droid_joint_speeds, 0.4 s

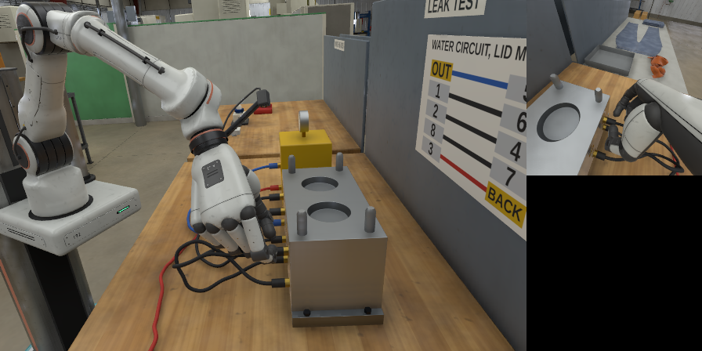R joints 5 27 87 -36 40 76, 804 -82 119, 32 30 -90, 44 -89 -14, 11, tips 22 44 155, 25 88 157, 9 63 92, -14 61 82, -32 59 74. Torso joints 486. Base. Camera 1045 -530 464, -45 81 -38, 88 47 -6

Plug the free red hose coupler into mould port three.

[0.05, -0.16, -0.05, -0.50, 0.68, 0.46, 0.89, 0.000, 0.007, -0.005, -0.001, -0.007, 0.000, 0.000, -0.003, 0.020, 0.000, -0.005, 0.016, 0.002, -0.010, 0.017, 0.000, 0.000, 0.000, 0.000]
